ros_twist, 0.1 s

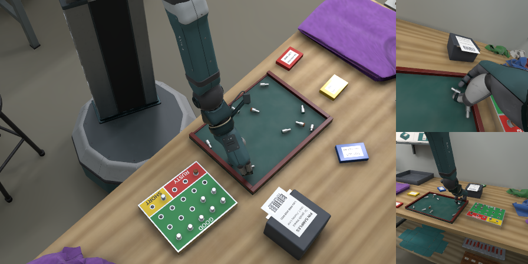R 659 190 30, 5 33 -94, 99 -16 0, 10, tips 15 29 124, 15 65 126, 6 44 74. Camera 1164 -145 1133, -50 19 -84, 38 93 -1

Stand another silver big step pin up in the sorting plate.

twist: {linear: {x: 0.002, y: 0.001, z: -0.013}, angular: {x: 0.00, y: 0.00, z: 0.00}}
gripper: {position: 0.010}
thumb: {thumb_x: 0.000, thumb_y: 0.000, thumb_z: 0.000}
index: {index_x: 0.000, index_y: 0.000, index_z: 0.000}
middle: {middle_x: 0.000, middle_y: 0.000, middle_z: 0.000}
